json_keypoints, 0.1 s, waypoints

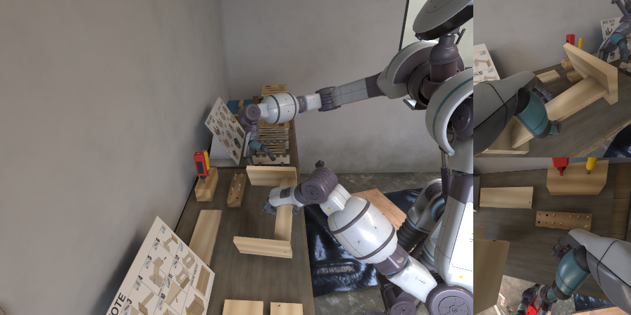R 605 -198 984, -67 55 -50, 58 -3 -81, 81, tips 21 7 153, 30 108 154, 6 108 154. L 525 113 987, -6 -40 -91, -99 14 0, 48, tips 21 -24 153, 29 -93 155, 5 -93 155. Base. Camera 531 980 1704, 15 -86 -49, -99 -12 -9
{"right": {"points": [685.0, -263.4, 1044.2, 575.4, -196.0, 1024.9, 634.2, -199.0, 943.3], "thumb": [21.5, 7.3, 152.9], "index": [30.0, 108.1, 154.3], "middle": [5.7, 108.4, 154.4]}, "left": {"points": [532.3, 161.6, 1096.5, 491.3, 117.8, 987.2, 558.9, 108.4, 986.9], "thumb": [21.1, -24.5, 153.0], "index": [29.1, -93.0, 154.8], "middle": [5.4, -93.3, 155.1]}, "base": [0.0, 0.0, 0.000]}

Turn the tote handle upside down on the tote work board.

{"right": {"points": [673.2, -267.5, 1023.8, 562.6, -199.5, 1012.9, 617.8, -199.6, 927.3], "thumb": [20.9, 8.1, 152.5], "index": [29.9, 108.2, 154.3], "middle": [5.9, 108.8, 154.4]}, "left": {"points": [526.6, 106.8, 1084.6, 499.4, 86.0, 966.6, 552.5, 82.2, 967.0], "thumb": [23.7, -65.2, 140.1], "index": [30.4, -64.9, 147.6], "middle": [6.9, -77.2, 149.9]}, "base": [-0.5, -0.3, 0.000]}
